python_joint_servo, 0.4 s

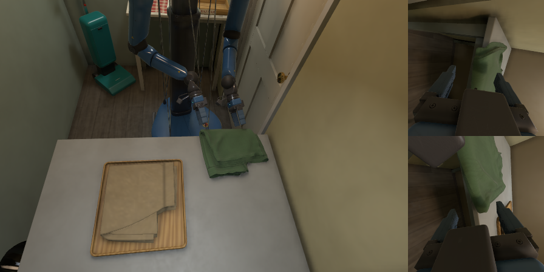R joints -43 -21 106 -51 -46 -18, 431 -61 38, 86 3 -51, 51 -10 85, 85. L joints -24 -19 100 -45 -32 137, 475 132 12, 86 3 -51, 51 -10 85, 85. Torso joints 685. Base. Camera 1063 -387 937, -50 27 -82, 34 93 10
right.servo_j([-0.746, -0.368, 1.848, -0.894, -0.799, -0.323])
right.gripper.move(0.085)
left.servo_j([-0.420, -0.337, 1.743, -0.788, -0.565, 2.397])
left.gripper.move(0.085)
torso.move(0.685)
base.move(0.000, 0.000, 0.000)

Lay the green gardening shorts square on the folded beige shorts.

right.servo_j([-0.543, -0.349, 1.781, -0.718, -0.501, -0.554])
left.servo_j([-0.498, -0.205, 1.584, -1.019, -0.691, 2.649])
